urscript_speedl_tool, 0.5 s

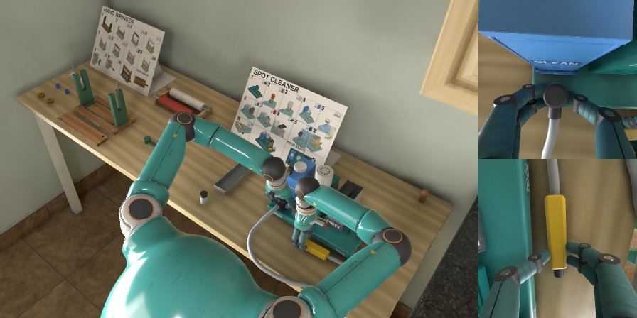R 215 1187 869, 6 100 -5, -57 0 -82, 22, tips 0 -19 144, 12 20 146, -12 20 146. L 151 1163 1006, 20 95 25, 77 0 -63, 24, tips 0 20 145, 12 -22 147, -12 -20 146. Base. Camera 1219, 0 69 72, 100 0 0

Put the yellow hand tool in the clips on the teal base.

speedl(in_tool([0.000, 0.000, 0.000, 0.00, 0.00, 0.00]), a=5) # right
rq_move(241) # right
set_thumb([0.000, 0.000, 0.000]) # right
set_index([0.000, 0.000, 0.000]) # right
set_middle([0.000, 0.000, 0.000]) # right
speedl(in_tool([-0.007, -0.001, 0.019, 0.00, 0.00, 0.00]), a=5) # left
rq_move(237) # left
set_thumb([0.000, 0.000, 0.000]) # left
set_index([0.000, 0.000, 0.000]) # left
set_middle([0.000, 0.000, 0.000]) # left
set_base([0.000, 0.000, 0.000])
